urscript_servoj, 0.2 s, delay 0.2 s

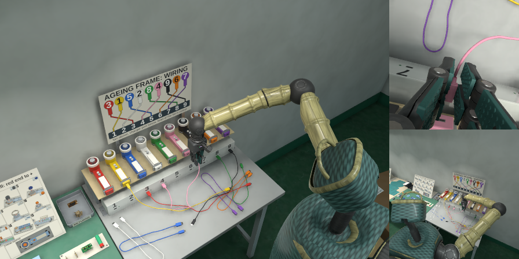R joints 111 38 57 100 104 69 -112, 768 -172 156, 0 0 -100, 23 97 0, 12. Torso joints 668. Camera -10 711 1464, 49 -54 -68, -73 -68 2
servoj([1.9446, 0.6605, 0.9923, 1.7419, 1.8195, 1.1976, -1.9583])
rq_move(228)
set_torso([0.668])

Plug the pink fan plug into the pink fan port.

servoj([1.9181, 0.6536, 0.9919, 1.6837, 1.8191, 1.1922, -2.0356])
rq_move(255)
